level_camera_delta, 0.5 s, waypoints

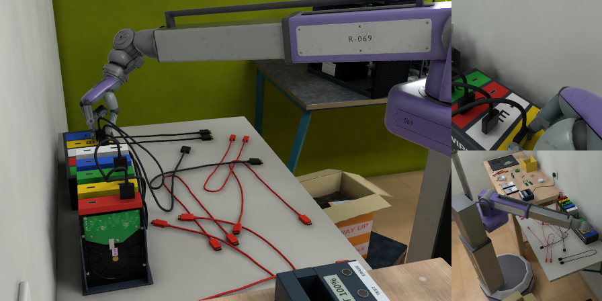R -287 505 1149, 18 93 -33, -86 -1 -50, 0, tips 25 41 119, 15 71 123, 7 33 70, -8 29 64, -17 31 56. Base. Camera 604, 1 43 90, 100 -2 0

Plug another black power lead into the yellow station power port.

R502511502501496499500t497532479i510450477m500500501r500501500l500500501 B500500500
